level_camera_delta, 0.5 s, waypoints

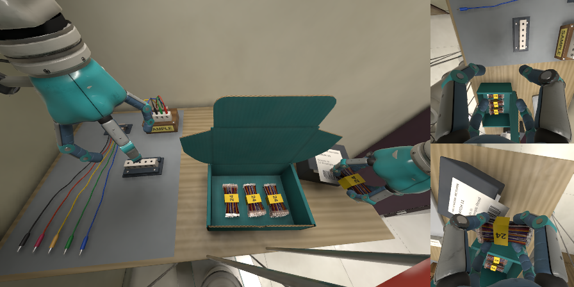R 325 321 131, -8 98 16, -51 10 -85, 53, tips 0 -35 123, 32 0 122, 0 31 122, -36 0 123. L -159 194 152, -1 100 0, -71 -1 71, 73, tips 0 43 123, 43 0 124, 0 -43 124, -44 0 123. Base. Head -17 53. Camera 438, 0 80 60, 100 0 0

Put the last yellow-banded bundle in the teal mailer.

R351496480500502500485t500513496i486497496m497487496r520497494 L500500500500500500501t500500500i500500500m500500500r500500500
